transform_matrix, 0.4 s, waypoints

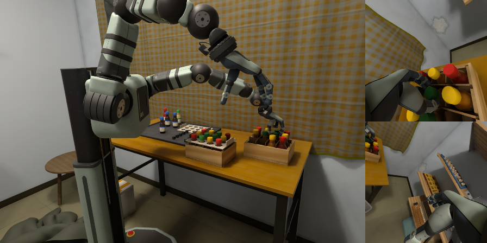R 470 -307 379, 0 0 -100, 100 0 0, 81, tips 13 -10 103, 18 89 104, 3 90 105, -11 90 102. L 715 205 117, -1 -1 -100, -97 -25 1, 34, tips 12 -16 104, 20 -62 105, 5 -63 105, -8 -34 53. Base. Camera 377 -825 472, -11 96 -27, 99 10 -4
right matrix: 0.001 1.000 -0.002 0.470 1.000 -0.001 0.000 -0.307 0.000 -0.002 -1.000 0.379; gripper: 0.081; thumb: 0.013 -0.010 0.103; index: 0.018 0.089 0.104; middle: 0.003 0.090 0.105; ring: -0.011 0.090 0.102
left matrix: 0.255 -0.967 -0.008 0.715 -0.967 -0.254 -0.011 0.205 0.009 0.011 -1.000 0.117; gripper: 0.034; thumb: 0.012 -0.016 0.104; index: 0.020 -0.062 0.105; middle: 0.005 -0.063 0.105; ring: -0.008 -0.034 0.053
base: 0.000 0.000 0.000

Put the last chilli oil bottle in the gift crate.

right matrix: 0.001 1.000 -0.002 0.470 1.000 -0.001 -0.001 -0.307 -0.001 -0.002 -1.000 0.379
left matrix: 0.271 -0.962 -0.007 0.702 -0.962 -0.271 -0.011 0.218 0.009 0.010 -1.000 0.160; thumb: 0.013 -0.016 0.104; ring: -0.008 -0.034 0.055
